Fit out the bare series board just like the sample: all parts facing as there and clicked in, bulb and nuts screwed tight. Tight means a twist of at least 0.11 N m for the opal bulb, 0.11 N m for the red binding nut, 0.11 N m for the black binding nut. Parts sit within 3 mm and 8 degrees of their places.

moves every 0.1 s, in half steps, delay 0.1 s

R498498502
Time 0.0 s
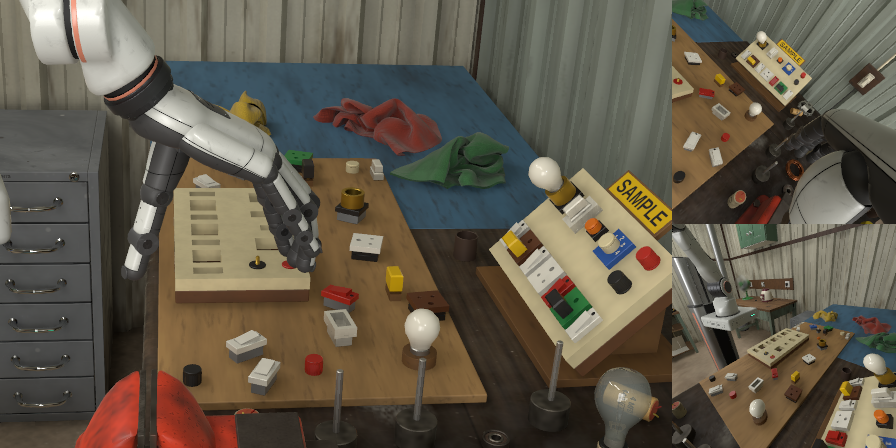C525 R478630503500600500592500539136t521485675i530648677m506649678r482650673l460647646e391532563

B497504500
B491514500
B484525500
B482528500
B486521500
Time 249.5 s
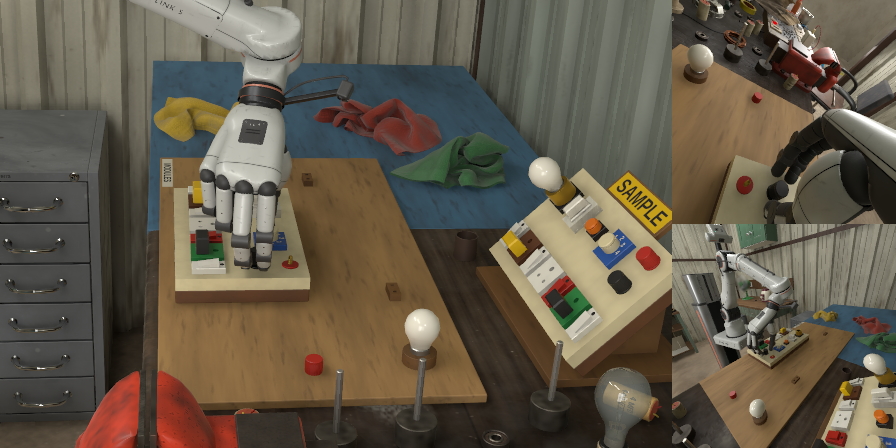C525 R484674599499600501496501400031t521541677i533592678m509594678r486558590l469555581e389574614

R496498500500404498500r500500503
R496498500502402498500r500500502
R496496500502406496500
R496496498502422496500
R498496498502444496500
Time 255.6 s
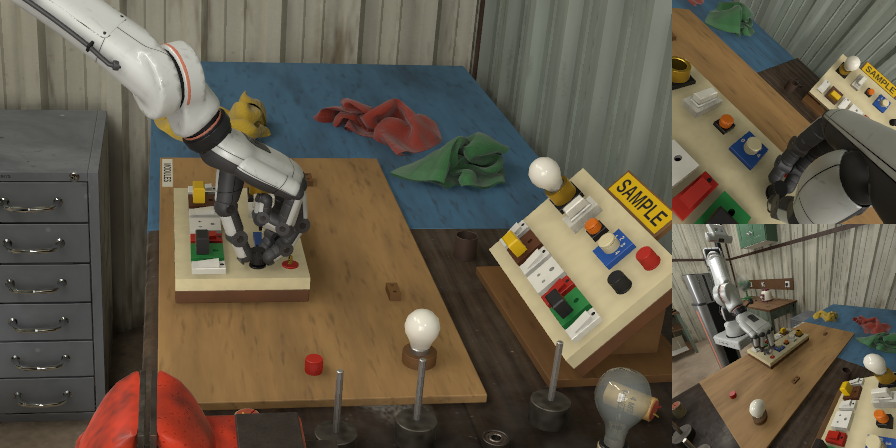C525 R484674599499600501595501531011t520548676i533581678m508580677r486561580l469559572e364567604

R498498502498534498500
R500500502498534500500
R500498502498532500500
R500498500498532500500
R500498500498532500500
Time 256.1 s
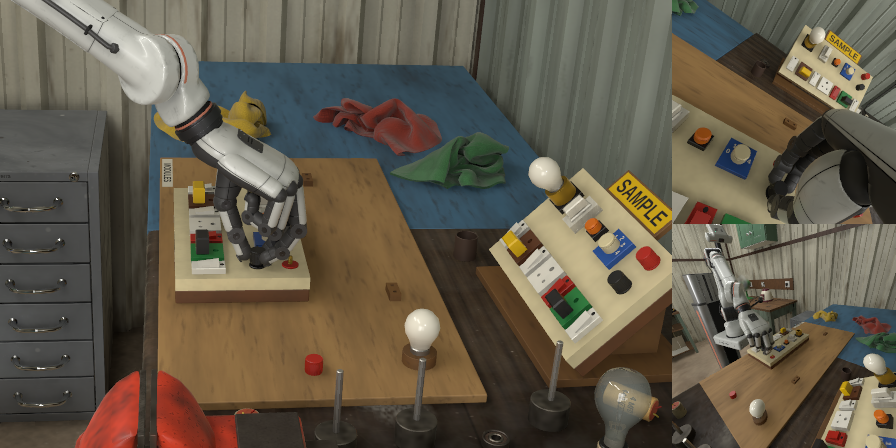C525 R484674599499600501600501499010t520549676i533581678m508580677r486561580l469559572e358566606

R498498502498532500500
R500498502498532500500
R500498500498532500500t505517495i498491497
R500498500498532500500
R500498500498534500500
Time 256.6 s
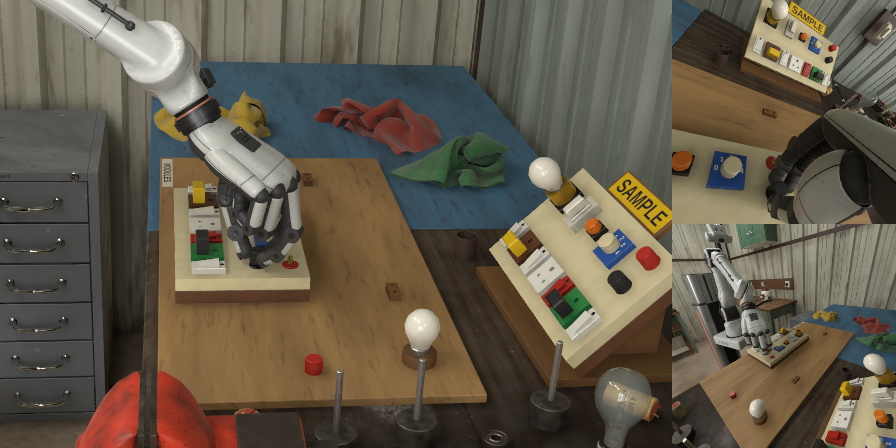C525 R484674599500600501595500469010t520549676i533580678m508581677r486561580l469559572e357566607

R500498500498544502500
R500498500498554502500
R500498500498562502500
R500498500498572502500
R500500500498584502500
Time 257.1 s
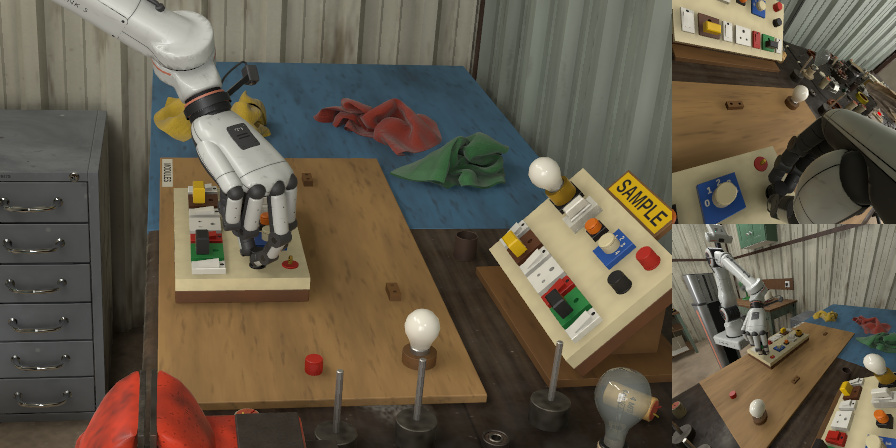C525 R484674599500600501569501427010t520549676i533581678m508580677r486561580l469559572e362567608

R500500500498596502500
R500500498498600504500
R500500498500600504500
R500500498500600504500t505517494i498490496m500494497
R500500498500602504500
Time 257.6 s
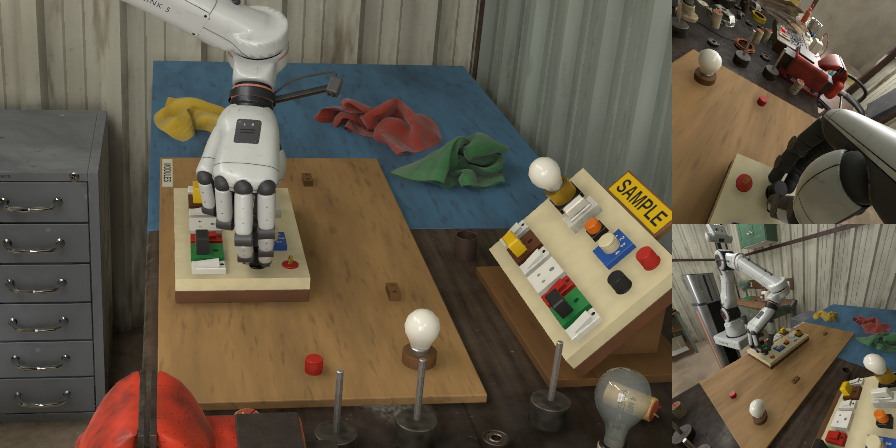C525 R484674599502600500485501401010t521549676i533580678m508580677r486561580l469559572e385572613

R500500498500602504500
R498498498502600502500
R498500498502602502500
R498500498502578502500
R498498498504538502500
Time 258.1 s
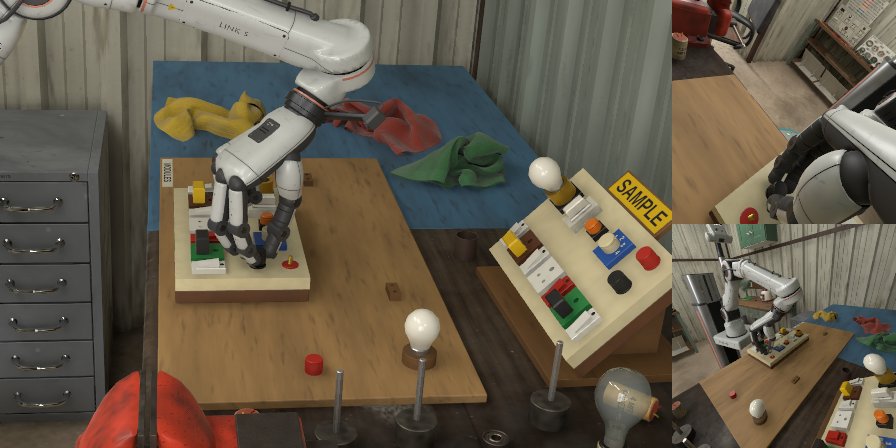C525 R484674599501600498411500454010t521548676i534580677m508580677r486561580l469559572e409586612

hold
hold
Rt504513497i498493498m500496499
R498498500500498500500t501504499i499498499m500499500
R498498500500494500500t500499500i500501500m500501500
R498500500502490500500t500499500i500501500
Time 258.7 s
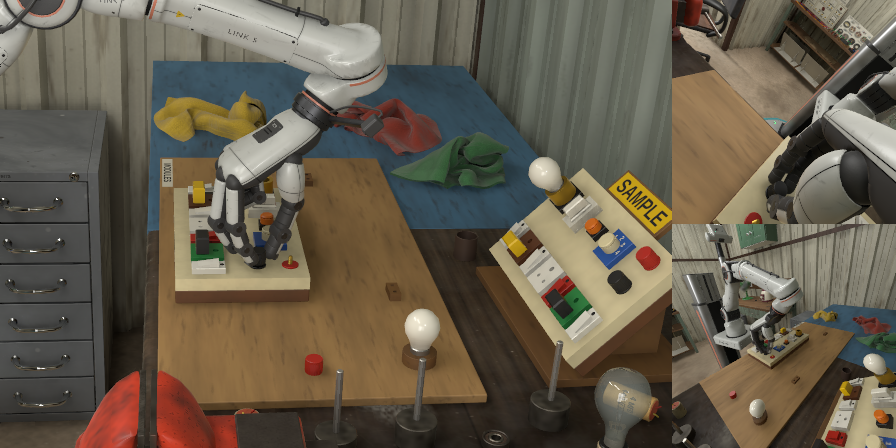C525 R484674599500600499407500462011t521548676i533580678m509580677r486561580l469559572e412589611

R498500498502482500500t500499500i500502500m500502500
R498500498500470500500t500498500i500502500m500503500
R498498500500442500500t500495500i500507500m500509500r500499502l500499502
R498498502500414500500t501493500i500509500m500511500r500496505
R498496502500402498500t501495500m500508501r500497509l501497507
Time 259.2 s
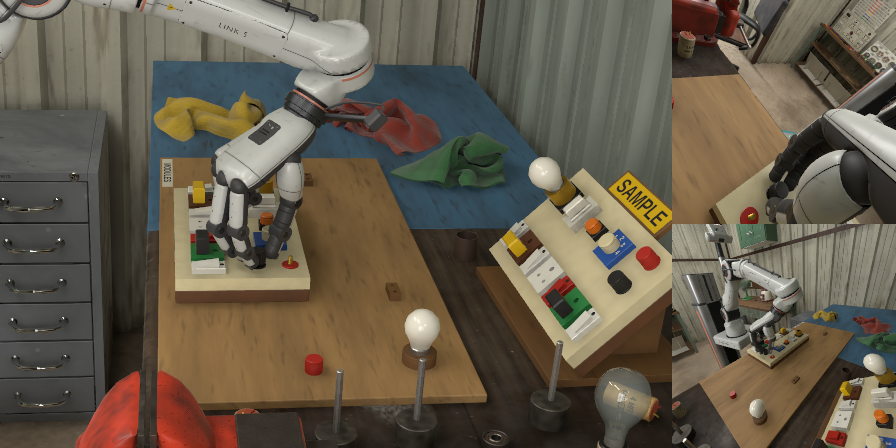C525 R484675599500600500422500438020t520544676i534585678m508585677r486560580l469559573e407585613

R498496502498400498500t501500500r500500506l501499504
R498494502498396498500r500500504l502497505
R498494500500398498500m501499500r500499504l501498504
R496496500500402498500r500498504
R496496500500402498500r500500503l500500502
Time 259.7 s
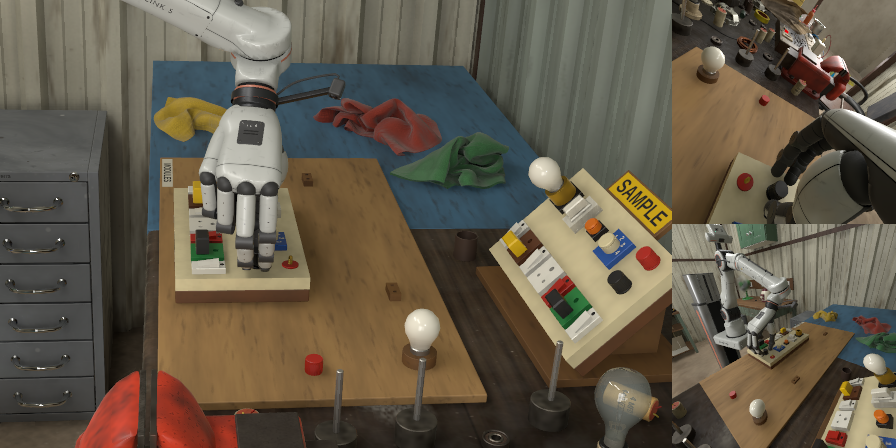C525 R484674599499600501505501400030t521541676i534592678m509593678r486557590l470555581e384572613

R496496502500402498500r500501502l500501502
R498496500500404496500
R498496498500422496500l500501502
R496496498502446496500
R498498500502456498500
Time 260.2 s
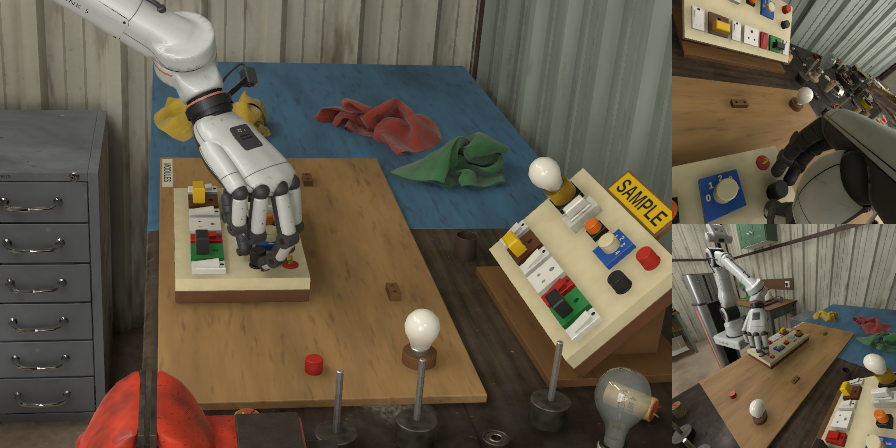C525 R484675599498600499580501440029t521541676i534592678m509592678r486557593l470555584e362566608

R498498498502458498500
R498498498502458498500
R500498498502462498500
R500496498502466498500
R500498498502468498500
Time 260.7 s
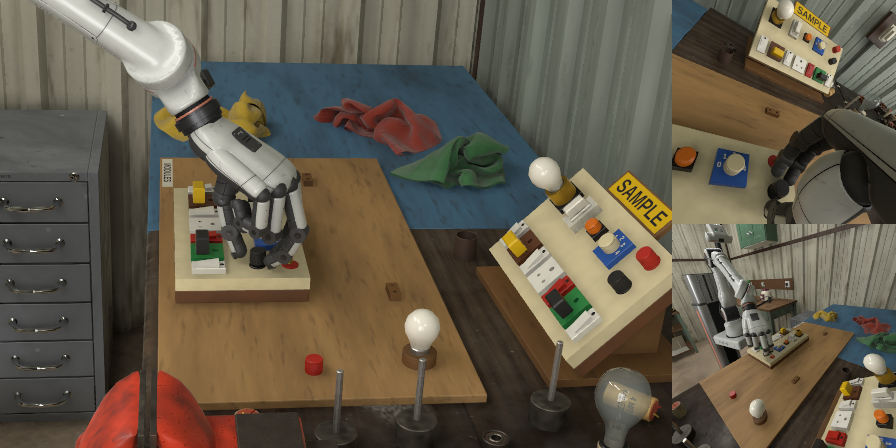C525 R483675599499600500597501477029t521541676i534592678m509592678r486557593l469556585e357566607

R500498496502470500500
R500498498502470500500
R500498500502468500500
R500500500502464500500
R500500498502462500500
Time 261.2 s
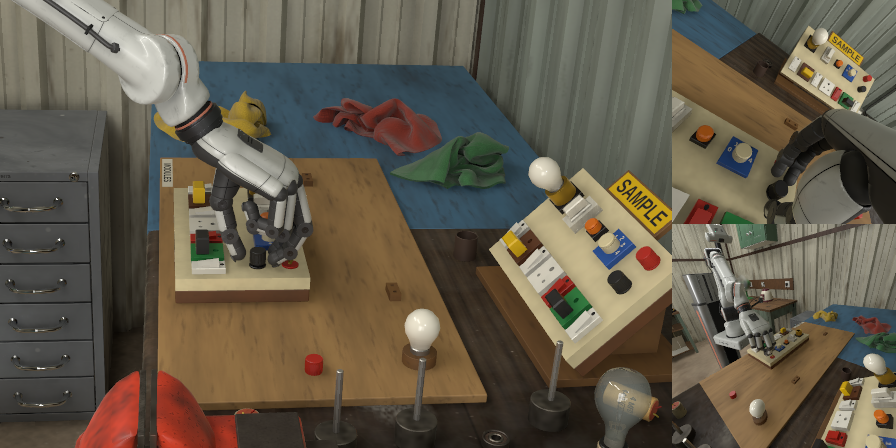C525 R484674599499600499600501507029t521541676i534592678m509592678r486557593l469556585e359566606

R500498498502462500500
R500498500502460500500
R500498500502460500500
R500498500502450500500
R498500500502436500500
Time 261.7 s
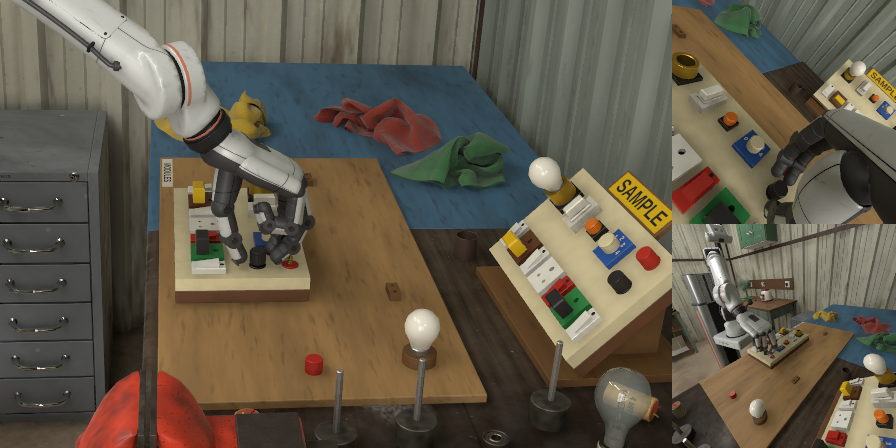C525 R484674599500600499590501543029t521541676i534592678m509592678r486557593l469556585e365567604

R498500500502426502500
R500500498502418502500
R500500498502408502500
R500502498502402504500
R500500500502406506500
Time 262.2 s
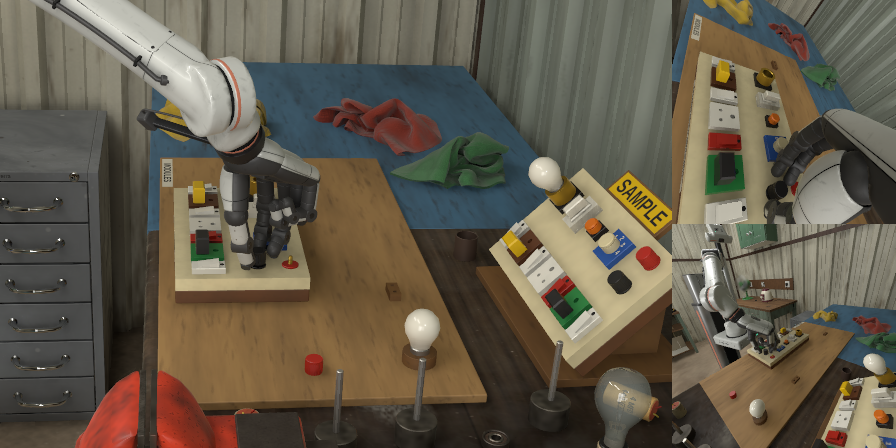C525 R484674599502600498538501593029t521541676i534592678m509592678r486557593l469556585e383572597

R500500500502438506500
hold
R498500500500498504500
hold
hold
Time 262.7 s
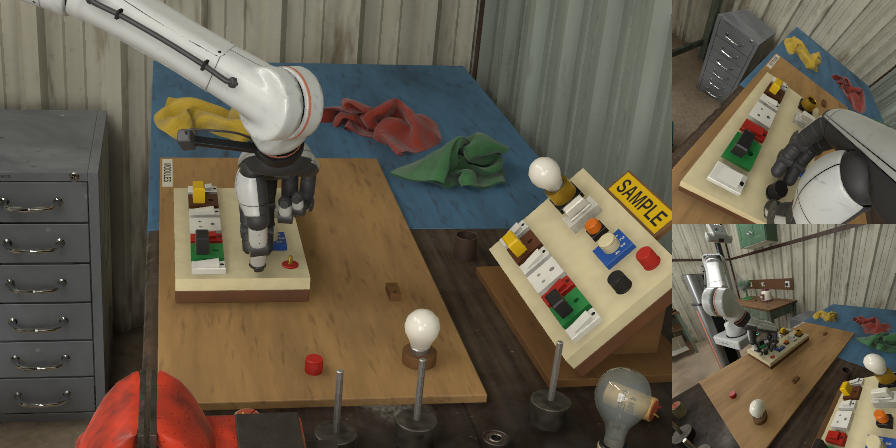C525 R484675599501600500493500600029t521541676i534592678m509592678r486557593l469556585e397579594

hold
R498494500t500504500i500496500m500495500
R498492500
Rt500504500i500496500m500495500
Rt500504500i500496500m500495500
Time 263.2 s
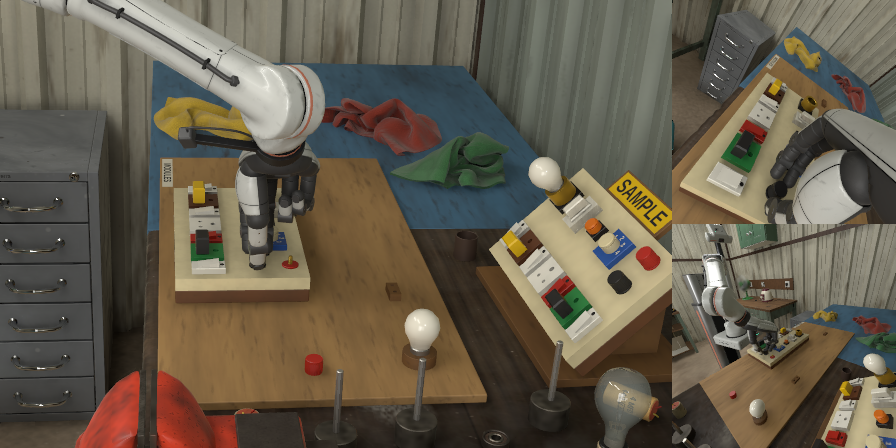C525 R484674599500600500493500600022t522544676i534588678m509587678r486557593l469556585e397579594

Ri500496500m500495500
R500498502500502500500t500504500i500496500m500495500
R500496502500518500500t500499500i500496500m499500500
R498496500500540500500i500496500
R496498500500568498500t500504499i500499500m500497499
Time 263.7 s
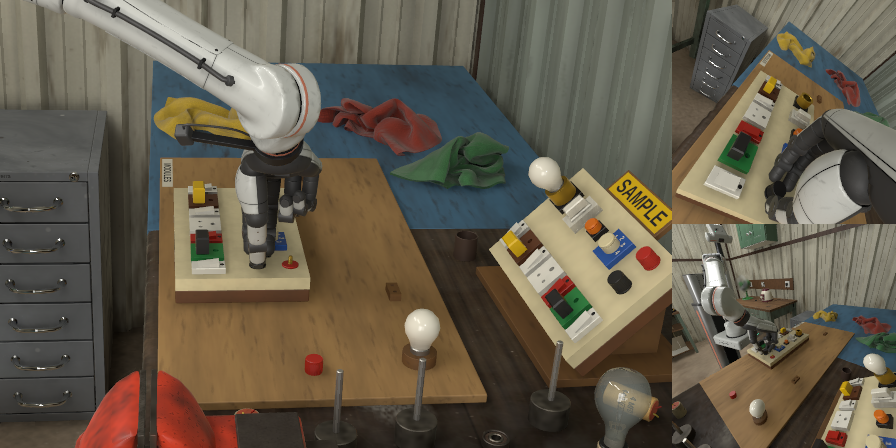C525 R484674599499600499503501600016t522546677i534583678m509583678r486557593l469556585e396578594

R496498500500588498500t501512497i499496498m500493498r500500497l501500497
R496496500500594498500t501519495i498494497m500491496r500500496
R496496500500592496500t502519494i498493497m499491496r500500496l501501496
R498496500498580496500r500500496l501501496
R498496502498564496500i499493498r500500496
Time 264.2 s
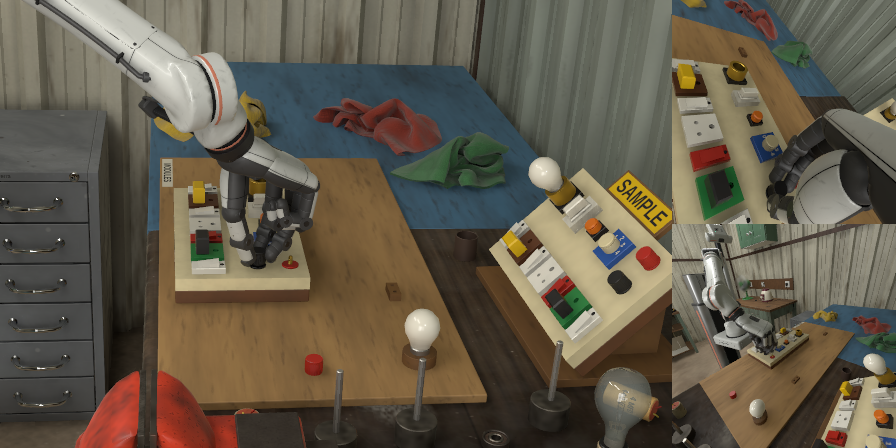C525 R484674599498600501574501567011t521549676i533581677m509581678r486557589l470556581e376569600

R498496502498556496500t503517495r500501496l500501497
R498496502498554496500r499501496l500501497
R498496502498546498500
R500496500498538498500r500501496l500501497
R500496500498534498500
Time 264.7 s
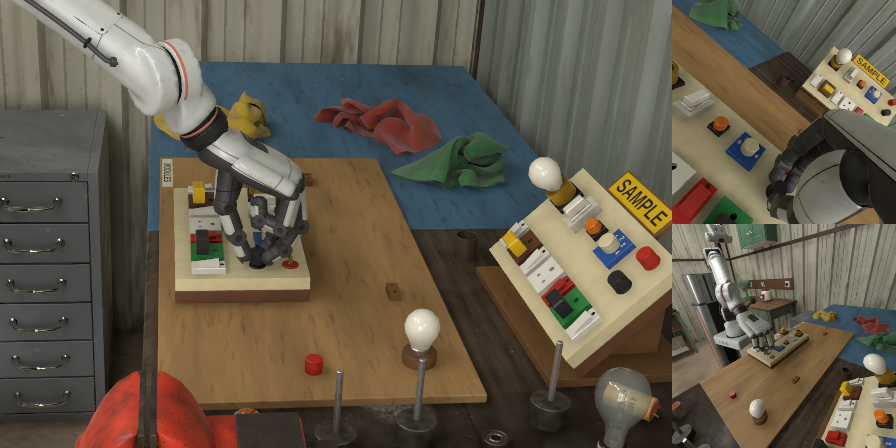C525 R484674599499600501597501524010t521549676i534581678m508581678r486558583l470558576e362567605

R500496502498532498500i498492497r500501497l500501497
R500496502498532500500r499502498
R500496500498534500500
R500496500498532500500
R500496500498532498500
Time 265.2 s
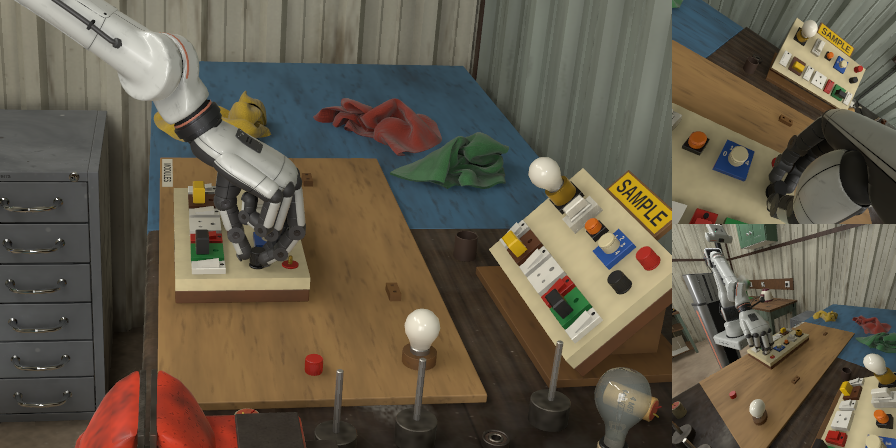C525 R484674599499600501600501492010t521549676i533582677m508580677r486560580l469559572e358566606

R500496500498532500500
R500496500498532500500
R500496500498534500500
R500496500498534500500
R500496500498544500500
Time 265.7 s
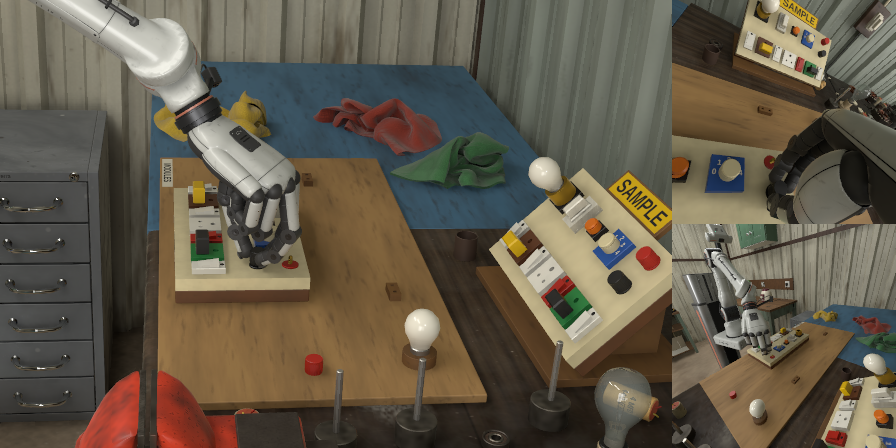C525 R483674599500600501592501462010t521549676i533582678m508580677r486560580l469559572e357566607

R500496500498556500500
R500496500498562500500
R500496500498574502500
R500496500498586502500
R502496500498596502500
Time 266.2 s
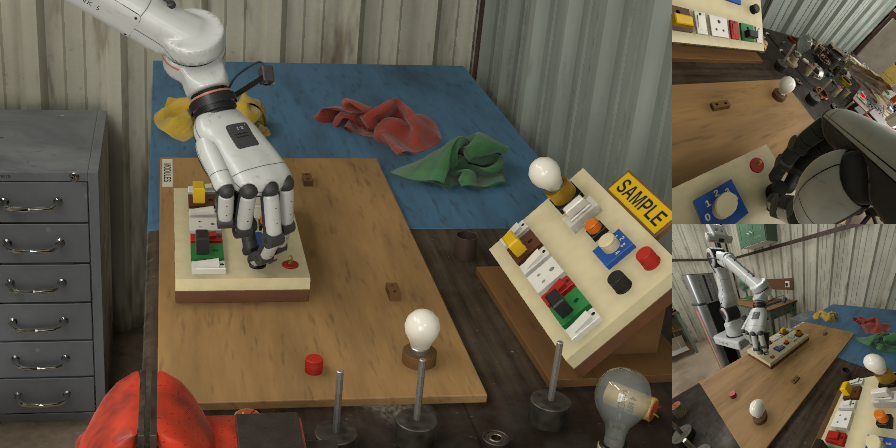C525 R483674599501600501554501416010t522549676i533582678m508580677r486560580l469559572e365567609

R502496498498598502500
R500498498498600504500
R500498498500602504500
R500498498500600504500
R500498496500600502500
